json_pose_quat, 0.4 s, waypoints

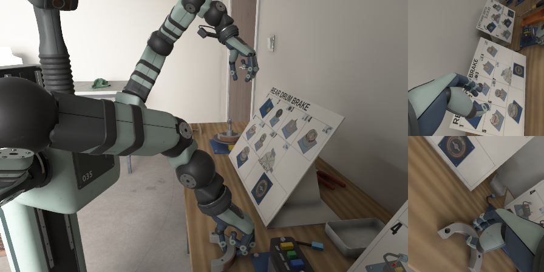R 506 -75 15, -13 -6 -99, 91 38 -14, 14, tips 13 28 103, 19 54 104, 4 53 105, -8 34 49. L 440 299 311, -1 1 -100, -99 17 1, 25, tips 12 -20 104, 19 -58 106, 5 -58 105, -8 -34 55. Base. Camera 603 -529 421, -30 89 -33, 95 32 0
{"right": {"position": [0.506, -0.075, 0.015], "rotation": [0.040, -0.552, -0.830, 0.060], "gripper": 0.014, "thumb": [0.013, 0.028, 0.103], "index": [0.019, 0.054, 0.104], "middle": [0.004, 0.053, 0.105], "ring": [-0.008, 0.034, 0.049]}, "left": {"position": [0.440, 0.299, 0.311], "rotation": [0.001, 0.643, -0.765, -0.006], "gripper": 0.025, "thumb": [0.012, -0.020, 0.104], "index": [0.019, -0.058, 0.106], "middle": [0.005, -0.058, 0.105], "ring": [-0.008, -0.034, 0.055]}, "base": [0.000, 0.000, 0.000]}

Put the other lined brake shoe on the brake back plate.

{"right": {"position": [0.504, -0.073, 0.038], "rotation": [0.037, -0.531, -0.844, 0.058], "gripper": 0.000, "thumb": [0.014, 0.044, 0.098], "index": [0.019, 0.047, 0.102], "middle": [0.004, 0.045, 0.101], "ring": [-0.008, 0.035, 0.048]}, "left": {"gripper": 0.026, "index": [0.020, -0.058, 0.106]}}
